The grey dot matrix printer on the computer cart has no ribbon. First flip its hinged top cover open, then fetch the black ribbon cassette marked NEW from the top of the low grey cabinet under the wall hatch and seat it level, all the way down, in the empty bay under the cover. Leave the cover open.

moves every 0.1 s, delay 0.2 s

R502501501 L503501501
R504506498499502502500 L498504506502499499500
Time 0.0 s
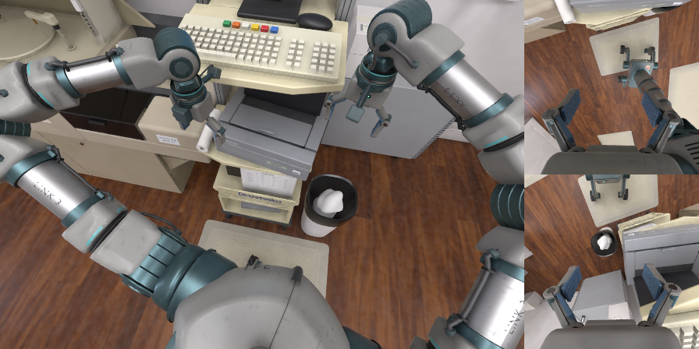C561 R553607340501600500412501547096e599575282 L464621345500600501589501454096e396572314

R508515491498506504500 L491510514506499497500
R513524484497510506500 L487517522511499495500
R516530478496513508496 L486523530514499493500
R518534476495515509500 L492527535516499493500
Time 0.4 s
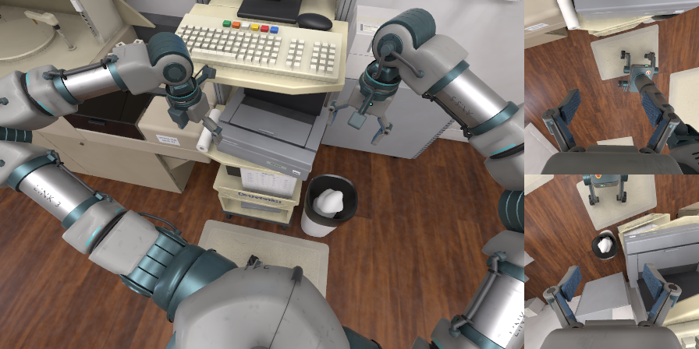C561 R556612336496600498416498555096e606578279 L459625350504599510589501455096e389582314

R519535476495515509496 L502529537517499493500
R519535475495515509500e536514468 L514529536517499492500
R519535475495515509500 L524528533517498493500e517603518
R520535475495515509500 L531528529517497493500e521581511
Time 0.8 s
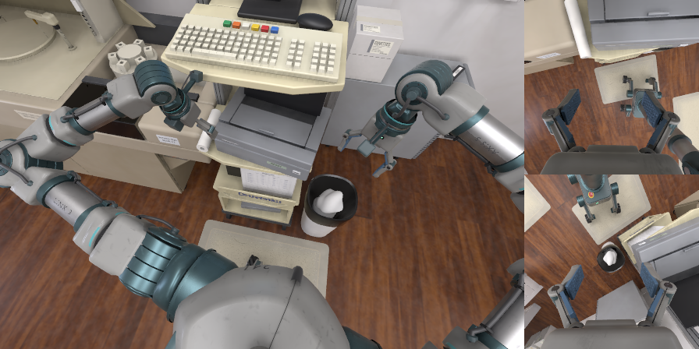C561 R563627324482598494431492572090e622588269 L457638364516593533590500456096e384616318

R519534475495515510497 L537526525516498493500
R518534475495515510500 L540524520517498493500
R519535475495515509500 L543522515517498492500
R519535475495515509500 L543520511517498492500e512531497
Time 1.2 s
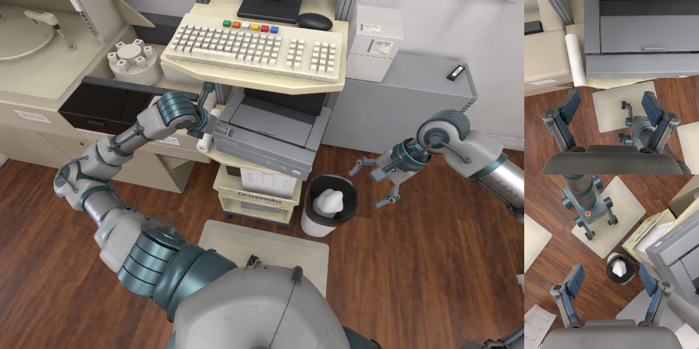C561 R570642312467594494452489587087e635599254 L469650375523581555591502459096e392641323

R518535476496515509497 L543519508517498492500e514531496
R518535476496515509500 L544517505517499492500
R518534476495514509500 L543515503516499492500
R519535475495514508500e510513448 L537513502514498492500
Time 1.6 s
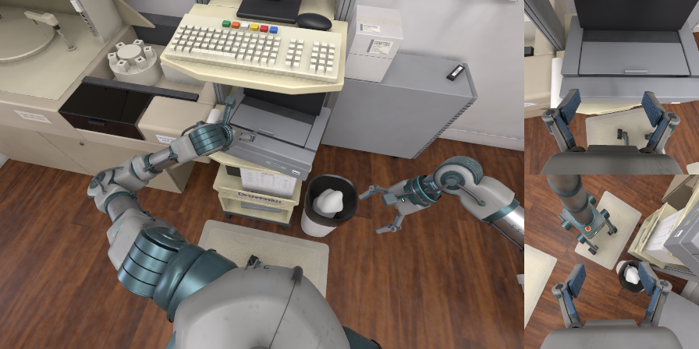C561 R577657301454589497474490596084e642609237 L487658378530562573592502461096e402657325

R519535475496515508497 L528510501511498494500
R518535475496515509500 L518507500507499497500
R518535476495515509500 L507503500503500499500
R516531479496513507500
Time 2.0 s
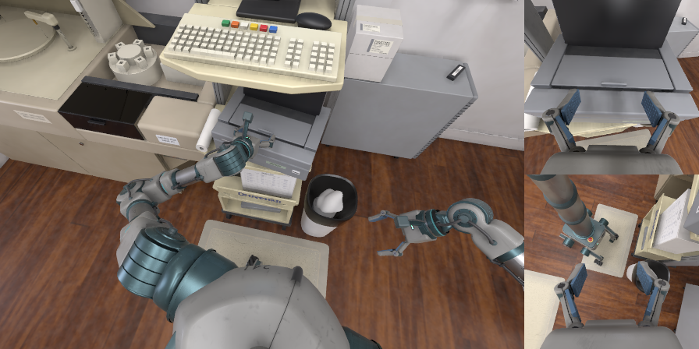C561 R584672290442582503498494600081e644616218 L499661378533546582593500463096e412669323

R512523485497509505500
R507515492498506503500
R503507498
hold
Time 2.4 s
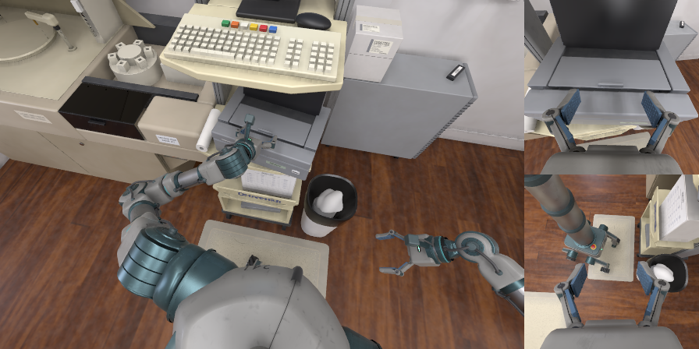C561 R589682282436576509514499599081e643620208 L499661378533546583593500463096e412670323

R501501502
hold
hold
L501502502
R501503503 L501503504
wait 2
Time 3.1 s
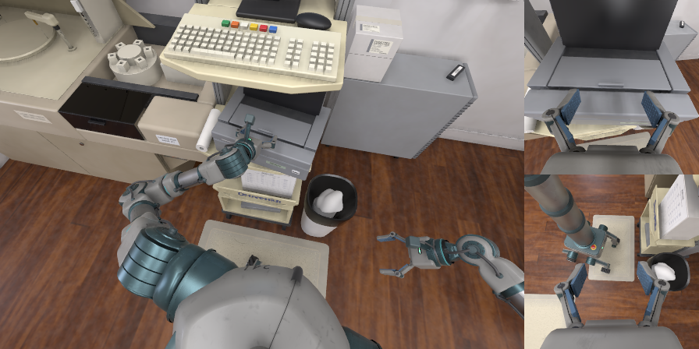C561 R589682282436577509514499599081e643620207 L500661378533546583593500463096e412670323

hold
L503509510501500499493
L505515520502500499486
L506517523502500499500
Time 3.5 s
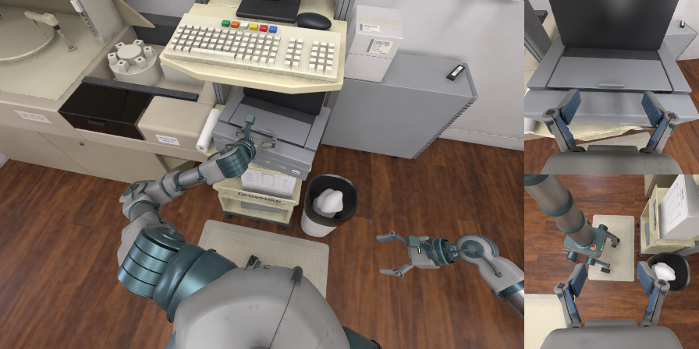C561 R589682282436577509514499599081e643620208 L500662379533545583593500463096e412670323

L505516521502500499500
L504514516
L503511511
L502508507
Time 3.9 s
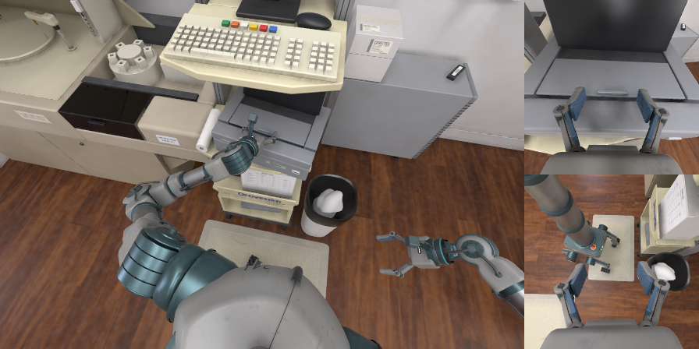C561 R589682282436577509514499599081e643620207 L502668387534542584593500463082e414672322

L501505505
L501503503
hold
hold
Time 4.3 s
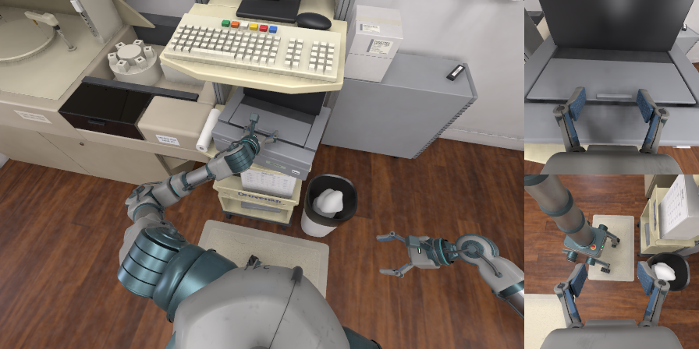C561 R589682282436577509514499599081e643620207 L503671390534542584593500462082e415673322

L500502502500500500468
hold
hold
hold
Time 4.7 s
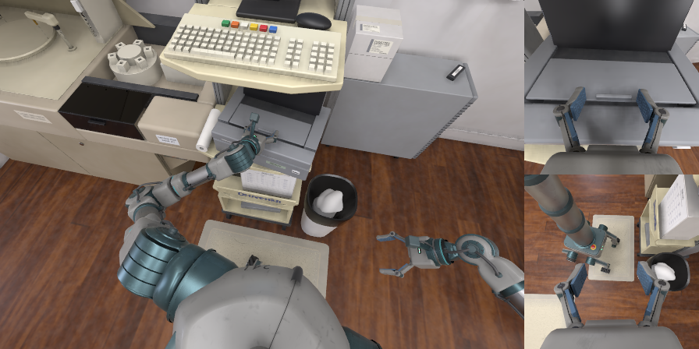C561 R589682282436577509514499599081e643620207 L503671390534542584593500462073e415673322

L497503504500499500500
R499501503
L497502504
L498497505499499500500
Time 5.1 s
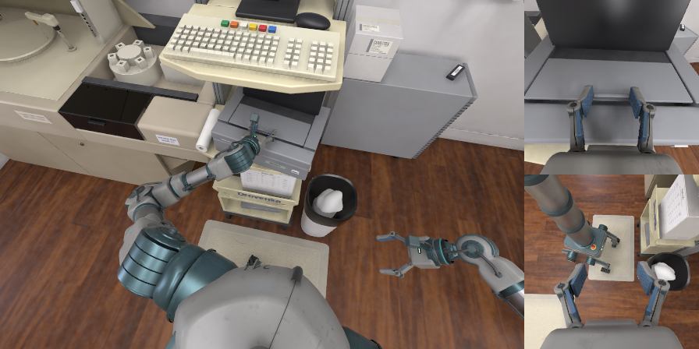C561 R589682283436577509514499599081e643620208 L503670389535542584592500462059e414673322

L498492506498499501500
L499486508498499501500
L499482510497499501500
L500481512497500501500e500486513
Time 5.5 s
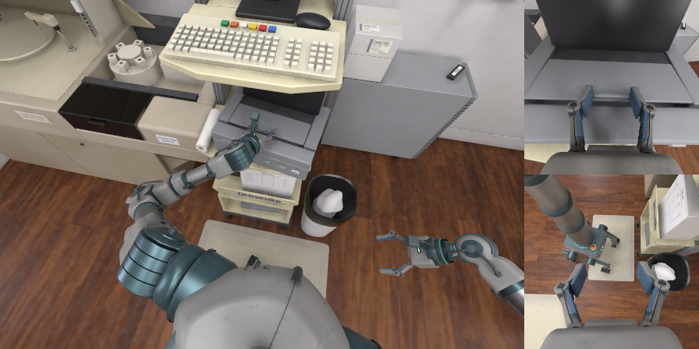C561 R589682283436577509514499599081e643620208 L503668390534545583593500462060e416672325

L501482514497500501500e500485513
L502483516497500501500
L502485517497500500500
L502490515498500500500
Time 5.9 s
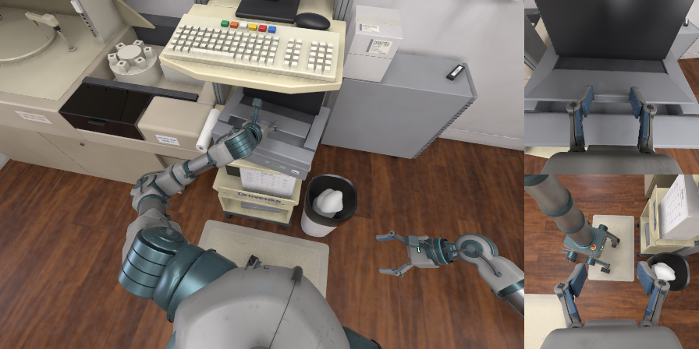C561 R589683283436577509514499599081e643620209 L505660393532550580593500462060e420667333

L501493513498500500512
L499498510
L499501506
hold
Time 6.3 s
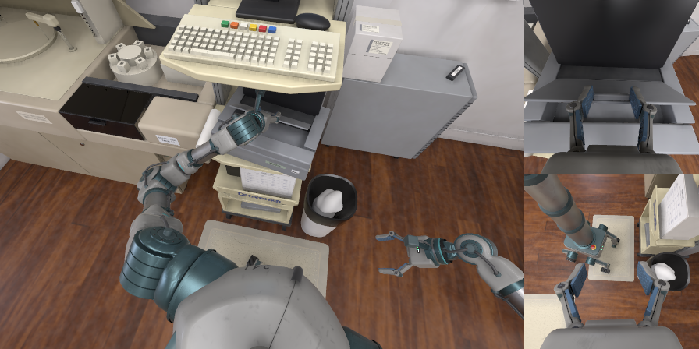C561 R589683283436577509514499599081e643620208 L506655397532553578593500462068e424665336

L500500500
L497501493501500499500
L494501485503500499500
L491503479504500499500
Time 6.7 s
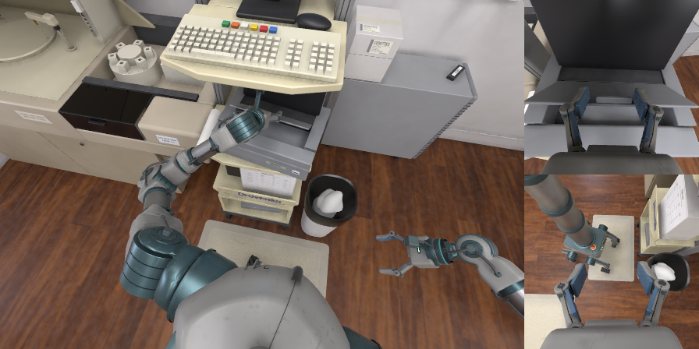C561 R589683282436577509514499599081e643620208 L506654397532553579593500462072e423665335

L490507478504499498500
L494519487504499498500
L499528498505500498500
L503528508504500499500
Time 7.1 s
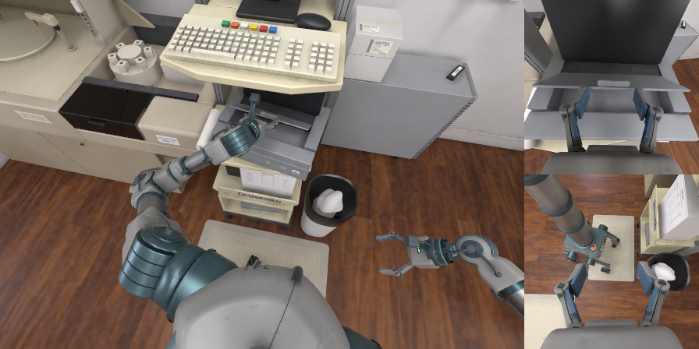C561 R589682283436577509514499599081e643620208 L502656387533547582593500463072e416668328

L506520515502500499500
L507503519501500499500
L508488521
L509483522e505489515
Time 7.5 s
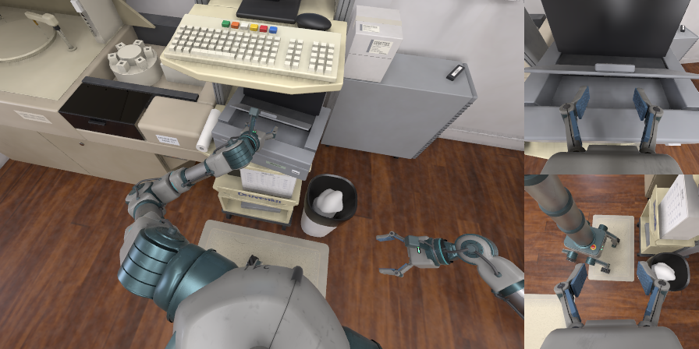C561 R589683283436577509514499599081e643620208 L504666390534543584593500462072e417671325

L509483524
L509486526
L509489526
L507495519
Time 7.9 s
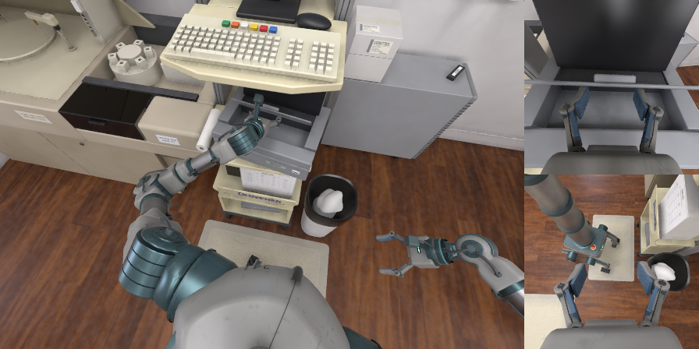C561 R589682283436577509514499599081e643620208 L507657400534542584593500462072e423668333

L504498511
hold
hold
L500502502
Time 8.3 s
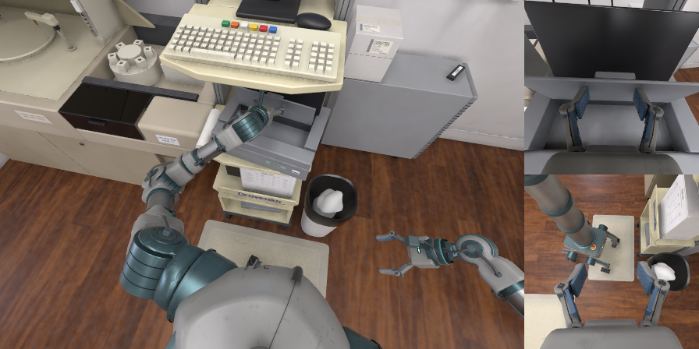C561 R589682282436577509514499599081e643620207 L510655406534542584593500463072e427667335

hold
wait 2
L495502490
L490502477
L485503465
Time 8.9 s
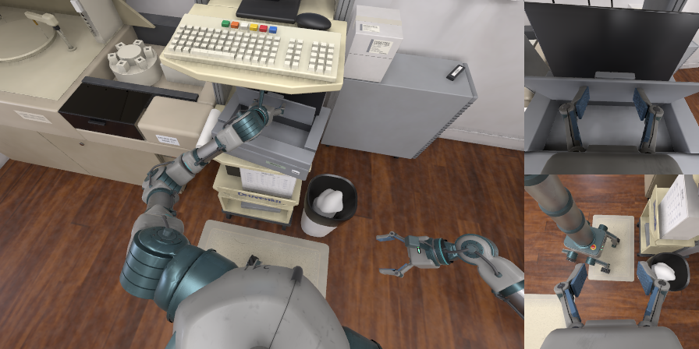C561 R589682282436577509514499599081e643620207 L509655405534542584593500463072e425667334

L481503459
L475503465e458490479
L469504477
L461507493
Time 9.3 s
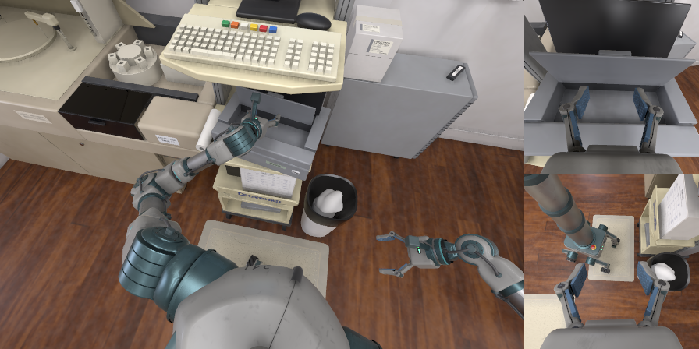C561 R589682282436577509514499599081e643620208 L502655389534542584593500462072e413667327

L455508504500501500500
L459508507e442449471
L468509504500501500500e455456472
L473511502499502500500e467479464
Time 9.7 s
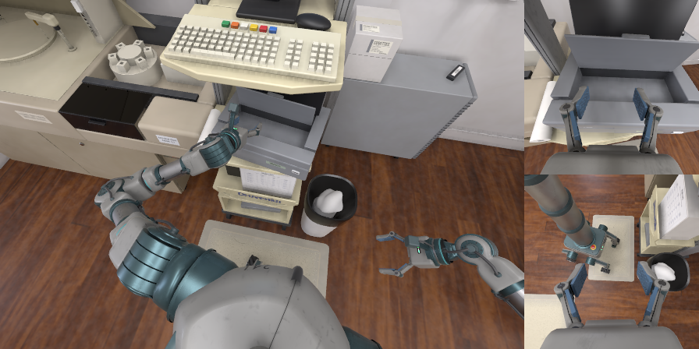C561 R589683283436577509514499599081e643620208 L484657386535542584592499462072e392653317

L468517497e473500448
L462524491500500501500e477511434
L464530484501500501500
L471536479501500501500
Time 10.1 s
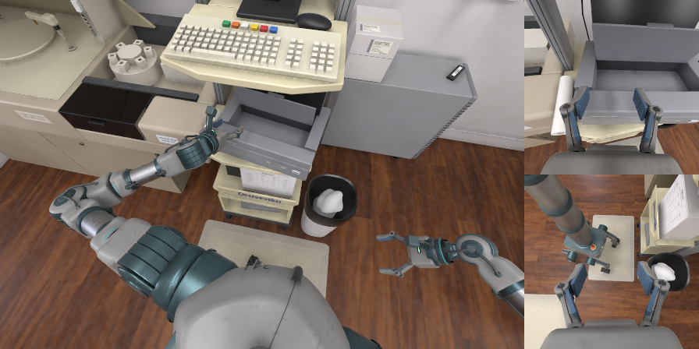C561 R589682283436577509514499599081e644620208 L469663384538542582591498459072e381649300

L481540476500500501500
L489542474
L497545474500501500500
L502546474
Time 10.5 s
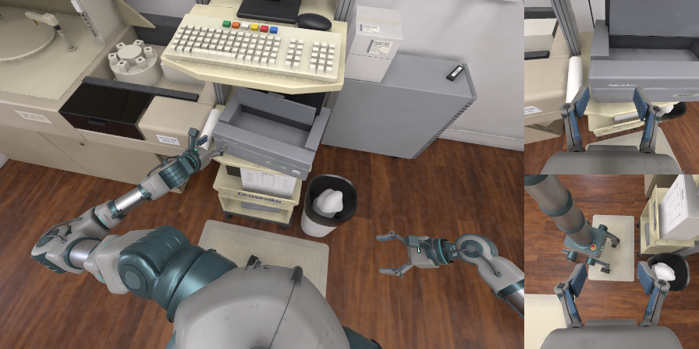C561 R589683283436577509514499599081e644620208 L458678374538542582591500458072e381658277

L506546476
L509547478500501500500
L512547481
L514549483499501500500
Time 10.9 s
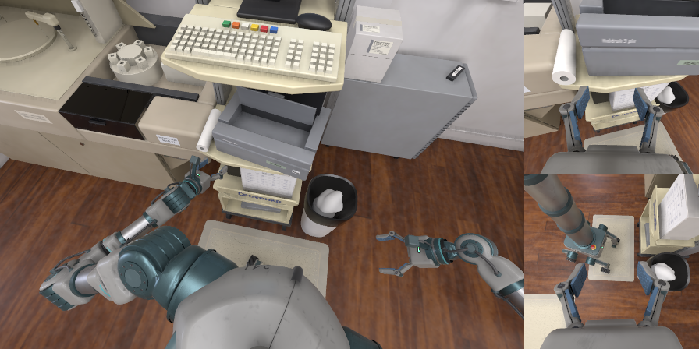C561 R589683283437577509514499599081e644620208 L459697363539542582590500457072e389668260

L515550488499501500500
L516550492
L517550497499501500500
L516548501
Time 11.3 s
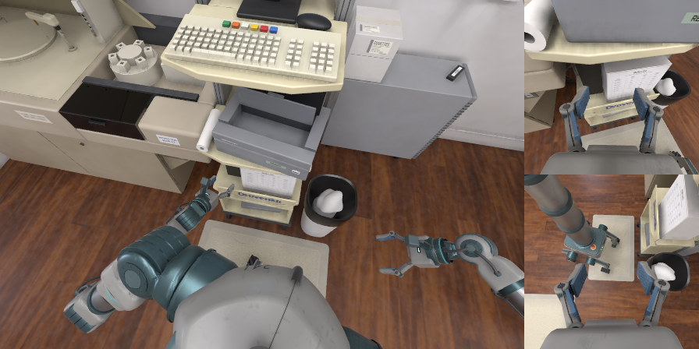C561 R589683283437577509514499599081e644620209 L465718356541542581589500455072e401679252

L512539504
L509529505500501500500
L505516503
hold
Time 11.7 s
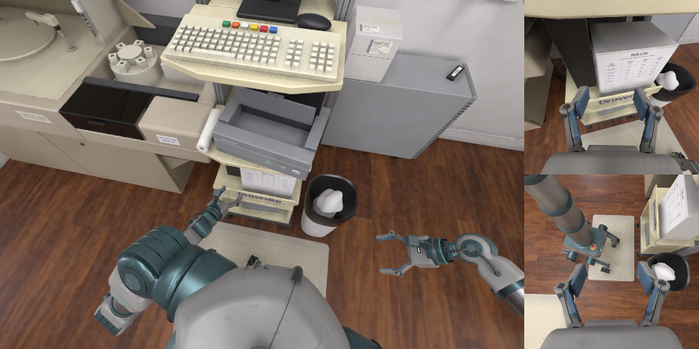C561 R589683283436577509514499599081e644620209 L471736356542542581589500454072e411687252

hold
L499502501499500500500
hold
B501497502
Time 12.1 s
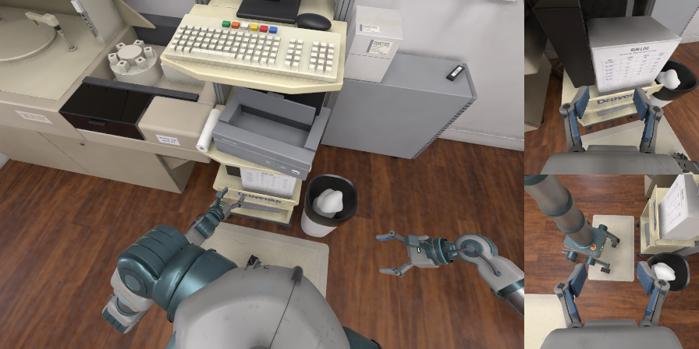C561 R589683283436577509514499599081e644620209 L472738356542542580588500453072e412687253

B503492505
B505485508
B506479511
B508474514
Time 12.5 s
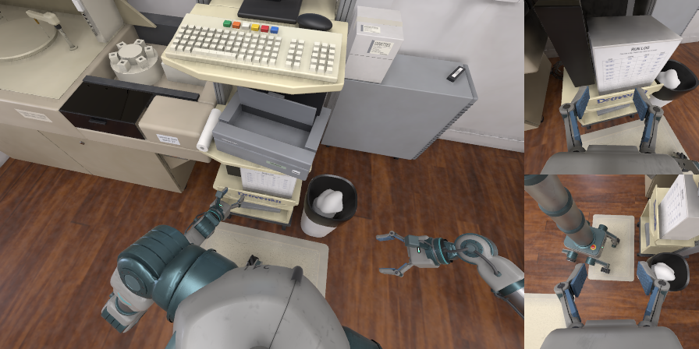C561 R590682283437577509514499599081e647620208 L473739356543542580588500453072e414687252

B511469517
B513463520
B514459523
B516454525
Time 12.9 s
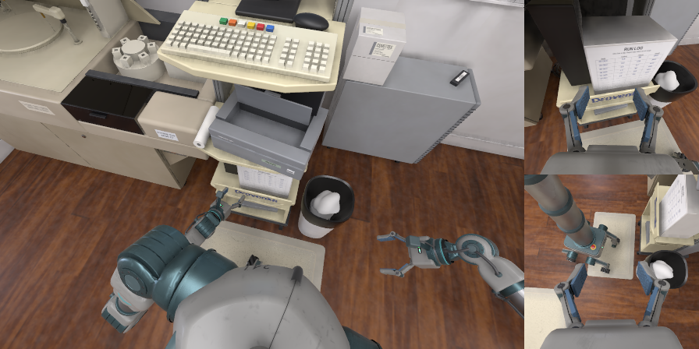C561 R591682283437577509514499599081e648620208 L473738356543542580588500453072e416687251

B518449527
B520445530
B521443531
B522440533
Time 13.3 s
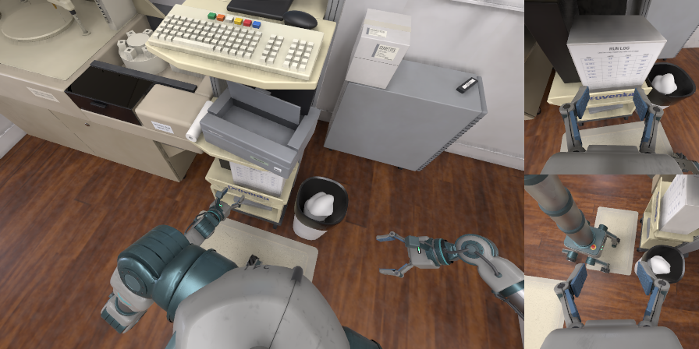C561 R588683281436576509514500599081e644620206 L470738354542542580588500453072e411686248

B523438536
B523436537
B524434537
B525431538
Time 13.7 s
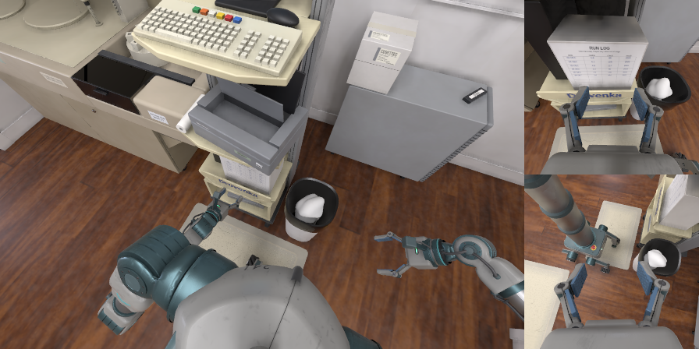C561 R585682282436577509514499599081e643619208 L467738355542542580588500453072e409685249

B525431538
B525431539
B524433538
B524433537
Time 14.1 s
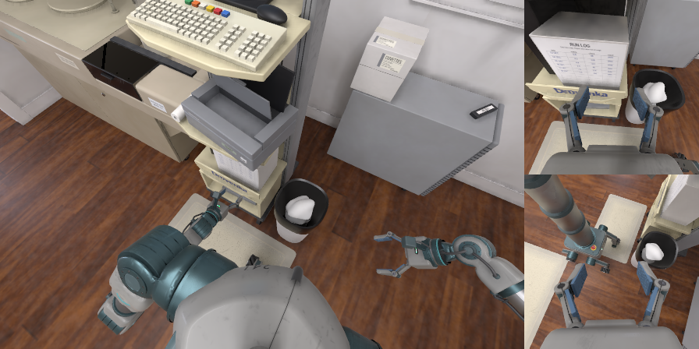C561 R585682282436577509514499599081e643619208 L467738355542542580588500453072e409685249

B524435536
B523436535
B522439534
B521443532
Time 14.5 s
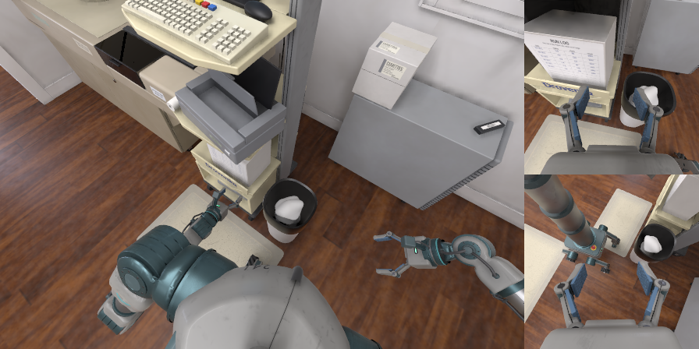C561 R584682282436577509514499599081e642619209 L466738355542542580588500453072e408685249

B519446530
B518449529
B517453527
B515458524
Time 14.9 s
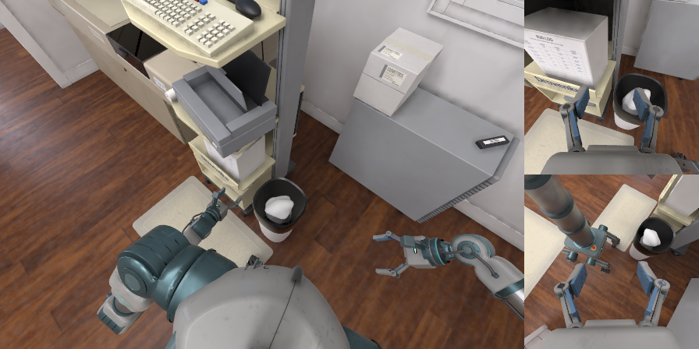C561 R583682282436577509514500599081e641619207 L465738355542542580588500453072e406685249

B513463522
B511469519
B509474515
B507478511
